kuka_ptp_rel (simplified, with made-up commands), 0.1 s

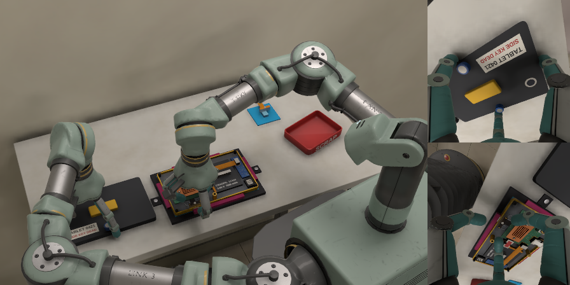R joints 107 -10 -99 87 -101 95 -106, 398 152 42, 0 0 -100, 99 -16 0, 47, tips 0 -32 133, 27 15 132, -27 16 133. L joints 91 56 -86 92 -128 117 78, 515 367 14, 0 0 -100, 16 99 0, 142, tips 0 80 146, 72 -42 146, -72 -42 145. Torso joints 248. Base. Camera -311 568 1081, 58 -38 -72, -53 -85 1

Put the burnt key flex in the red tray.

R: PTP_REL {A1 -0.43, A2 0.00, A3 -0.27, A4 0.22, A5 -0.29, A6 -0.38, A7 0.39}
R: GRIP(42.9)
R: SET_thumb({thumb_x 0.0, thumb_y -1.6, thumb_z 0.4})
R: SET_index({index_x 3.3, index_y 1.3, index_z 1.4})
R: SET_middle({middle_x -2.8, middle_y 1.3, middle_z 1.4})
L: GRIP(133.2)
